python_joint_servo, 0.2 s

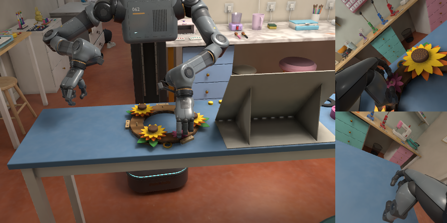R joints -3 65 -17 130 22 -83 79, 488 -354 84, 1 0 -100, 82 -57 1, 26, tips 17 17 107, 27 76 109, 6 43 75, -13 40 67. L joints 54 26 -60 73 30 -60 56, 705 40 22, 0 -1 -100, -100 10 0, 14, tips 17 -25 108, 26 -68 109, 6 -44 74, -13 -40 67. Torso joints 611. Base. Camera 1541 -133 603, -86 13 -49, 16 99 -2
right.servo_j([-0.048, 1.141, -0.298, 2.278, 0.389, -1.451, 1.374])
right.gripper.move(0.026)
right.move_thumb(0.017, 0.017, 0.107)
right.move_index(0.027, 0.076, 0.109)
right.move_middle(0.006, 0.043, 0.075)
right.move_ring(-0.013, 0.040, 0.067)
left.servo_j([0.937, 0.456, -1.053, 1.272, 0.516, -1.044, 0.971])
left.gripper.move(0.014)
left.move_thumb(0.017, -0.025, 0.108)
left.move_index(0.026, -0.068, 0.109)
left.move_middle(0.006, -0.044, 0.074)
left.move_ring(-0.013, -0.040, 0.067)
torso.move(0.611)
base.move(0.000, 0.000, 0.000)

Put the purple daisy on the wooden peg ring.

right.move_index(0.026, 0.076, 0.109)
right.move_ring(-0.013, 0.040, 0.066)
left.servo_j([0.943, 0.477, -1.037, 1.312, 0.534, -1.069, 0.952])
left.gripper.move(0.015)
left.move_thumb(0.017, -0.024, 0.108)
left.move_middle(0.006, -0.044, 0.075)
